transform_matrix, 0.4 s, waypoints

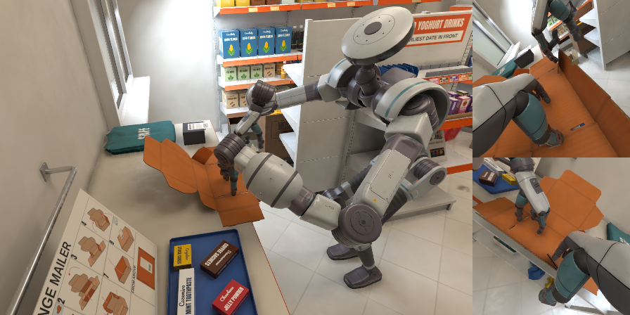R 624 -81 875, -17 6 -98, 98 14 -16, 53, tips 22 9 153, 21 108 155, 9 55 93. L 752 78 823, 0 0 -100, -5 100 0, 51, tips 21 -9 154, 21 -107 155, 9 -54 93. Base. Camera 916 999 1509, -18 -84 -52, -97 23 -3
right matrix: -0.129 0.977 -0.170 0.624 0.988 0.142 0.065 -0.081 0.087 -0.159 -0.983 0.875; gripper: 0.053; thumb: 0.022 0.009 0.153; index: 0.021 0.108 0.155; middle: 0.009 0.055 0.093
left matrix: -0.999 -0.054 0.000 0.752 -0.054 0.999 0.000 0.078 0.000 0.000 -1.000 0.823; gripper: 0.051; thumb: 0.021 -0.009 0.154; index: 0.021 -0.107 0.155; middle: 0.009 -0.054 0.093
base: 0.000 0.000 0.000

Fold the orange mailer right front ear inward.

right matrix: -0.127 0.968 -0.217 0.614 0.987 0.145 0.072 -0.075 0.101 -0.205 -0.973 0.869; gripper: 0.052; index: 0.022 0.107 0.154; middle: 0.009 0.054 0.092
left matrix: -0.999 -0.044 -0.007 0.752 -0.044 0.999 0.009 0.078 0.007 0.010 -1.000 0.803; gripper: 0.054; thumb: 0.020 -0.007 0.153; index: 0.023 -0.108 0.155
